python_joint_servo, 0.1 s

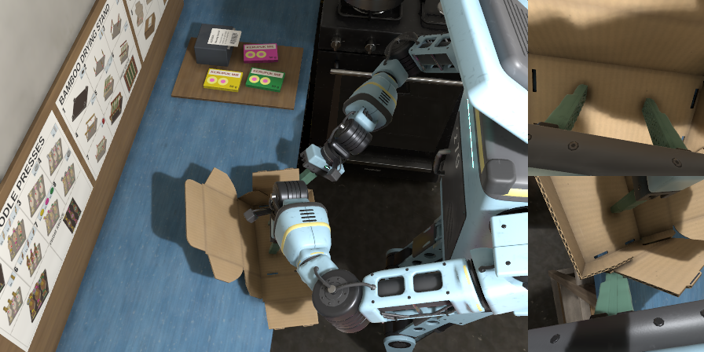R joints 42 42 -73 117 13 -59 -24, 415 -115 864, 61 29 -74, 74 12 66, 0. L joints 67 12 -91 77 52 -76 80, 464 29 817, 19 3 -98, 16 -99 0, 72. Torso joints 520. Base. Camera 371 657 2048, 10 -55 -83, -99 -16 -1
right.servo_j([0.741, 0.739, -1.276, 2.043, 0.230, -1.028, -0.414])
right.gripper.move(0.000)
left.servo_j([1.178, 0.201, -1.581, 1.342, 0.909, -1.321, 1.404])
left.gripper.move(0.072)
torso.move(0.520)
base.move(0.000, 0.000, 0.000)

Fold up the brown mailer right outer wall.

right.servo_j([0.823, 0.647, -1.285, 1.995, 0.411, -1.130, -0.469])
left.servo_j([1.168, 0.199, -1.588, 1.329, 0.909, -1.304, 1.391])
torso.move(0.519)
